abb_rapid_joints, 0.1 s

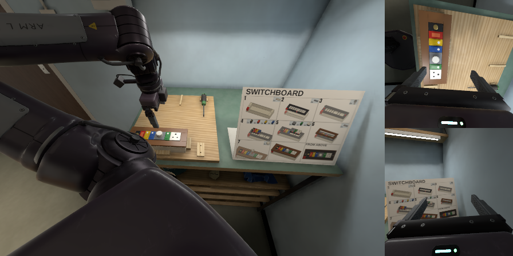R joints 14 26 19 142 -67 -29 -110, 496 -158 1146, 87 49 -7, 50 -86 11, 110. L joints 46 140 -28 139 -76 33 70, 248 442 1040, 11 13 -99, 68 71 17, 110. Torso joints 655. Base. Head 50 47. Camera 103 62 1365, 43 53 -73, 77 -64 0
T_ROB_R: MoveAbsJ [14.2,26.4,19.0,142.4,-67.2,-29.4,-109.5], vmax, fine, tool0;
T_ROB_R: g_MoveTo 110.0;
T_ROB_L: MoveAbsJ [45.6,140.4,-28.1,138.9,-76.2,32.6,69.7], vmax, fine, tool0;
T_ROB_L: g_MoveTo 110.0;
Set_torso [654.6];
Set_base [0.0,0.0,0.0];
Set_head [50.5,47.0];

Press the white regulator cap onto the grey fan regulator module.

Stop;
